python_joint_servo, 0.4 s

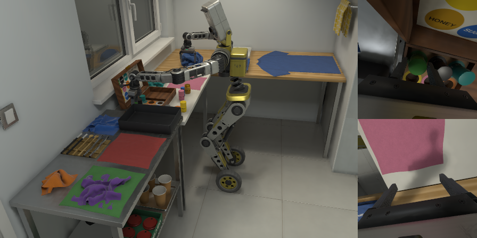R joints 98 72 -90 114 95 -96 -48, 386 -320 142, 0 0 -100, 100 0 0, 110. L joints 85 47 -85 50 86 -82 3, 580 429 72, 12 0 -99, 0 -100 0, 51. Torso joints 351. Base. Camera -242 2148 959, 25 -84 -48, -96 -26 -5
right.servo_j([1.706, 1.255, -1.569, 1.989, 1.663, -1.667, -0.831])
right.gripper.move(0.110)
left.servo_j([1.482, 0.820, -1.485, 0.880, 1.506, -1.429, 0.060])
left.gripper.move(0.051)
torso.move(0.351)
base.move(0.000, 0.000, 0.000)

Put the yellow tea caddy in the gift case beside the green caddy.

left.servo_j([1.555, 0.722, -1.488, 0.709, 1.505, -1.586, -0.014])
